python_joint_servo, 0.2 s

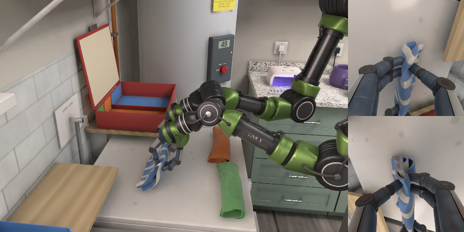R joints -25 12 97 -27 -55 -150, 632 -31 91, 33 0 -94, -94 1 -33, 7, tips 0 -13 143, 12 11 144, -12 11 144. L joints -16 8 102 -18 -53 -161, 633 100 92, 34 0 -94, 94 -1 34, 6, tips 0 12 144, 12 -10 145, -12 -11 145. Torso joints 670. Base. Camera 501 888 628, 11 -90 -42, -99 -13 1
right.servo_j([-0.436, 0.208, 1.694, -0.466, -0.963, -2.626])
right.gripper.move(0.007)
right.move_thumb(0.000, -0.013, 0.143)
right.move_index(0.012, 0.011, 0.144)
right.move_middle(-0.012, 0.011, 0.144)
left.servo_j([-0.288, 0.145, 1.777, -0.311, -0.918, -2.807])
left.gripper.move(0.006)
left.move_thumb(0.000, 0.012, 0.144)
left.move_index(0.012, -0.010, 0.145)
left.move_middle(-0.012, -0.011, 0.145)
torso.move(0.670)
base.move(0.000, 0.000, 0.000)

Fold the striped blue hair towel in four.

right.servo_j([-0.461, 0.139, 1.725, -0.550, -0.882, -2.548])
right.gripper.move(0.000)
right.move_thumb(0.000, -0.002, 0.139)
right.move_index(0.012, 0.005, 0.142)
right.move_middle(-0.012, 0.004, 0.142)
left.servo_j([-0.303, 0.074, 1.805, -0.372, -0.818, -2.749])
left.gripper.move(0.000)
left.move_thumb(0.000, 0.000, 0.139)
left.move_index(0.012, -0.002, 0.141)
left.move_middle(-0.012, -0.002, 0.142)
